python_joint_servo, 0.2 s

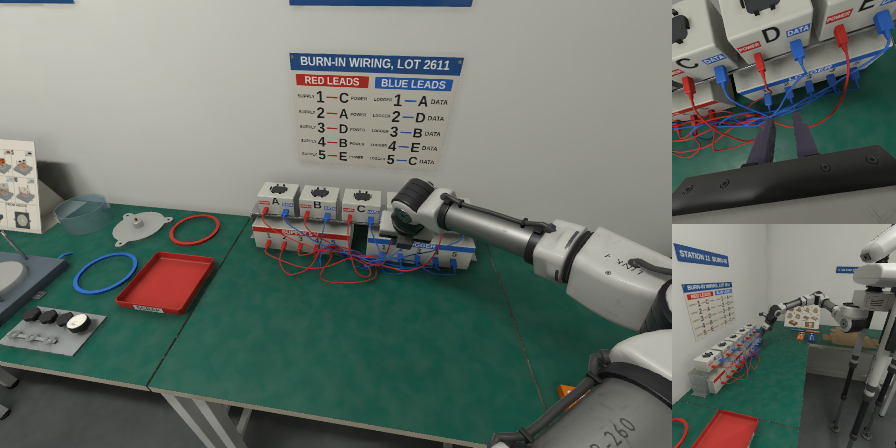R joints 63 105 -98 109 76 -59 59, 820 -81 164, 50 -3 -86, -8 -100 -1, 24. Torso joints 654. Base. Head 7 39. Camera 255 11 657, 77 10 -63, 13 -99 0
arm.servo_j([1.099, 1.839, -1.704, 1.910, 1.332, -1.035, 1.025])
arm.gripper.move(0.024)
torso.move(0.654)
base.move(0.000, 0.000, 0.000)
head.move(0.126, 0.675)

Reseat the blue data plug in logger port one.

arm.servo_j([0.973, 1.802, -1.746, 1.802, 1.300, -1.045, 1.063])
